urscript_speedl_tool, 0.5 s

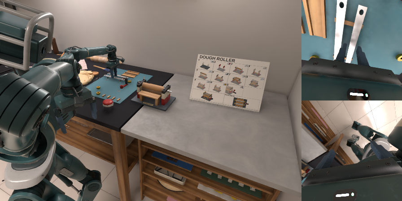R -260 439 563, 0 100 -1, -71 0 -71, 110. L -289 632 1404, 0 100 0, -46 0 -89, 31. Base. Camera 1573, 0 52 85, 100 0 0

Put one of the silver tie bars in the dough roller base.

speedl(in_tool([0.000, 0.000, 0.000, 0.00, 0.00, 0.00]), a=5) # right
rq_move(0) # right
speedl(in_tool([-0.001, 0.000, 0.023, 0.00, 0.00, 0.00]), a=5) # left
rq_move(183) # left
set_base([0.000, 0.000, 0.000])
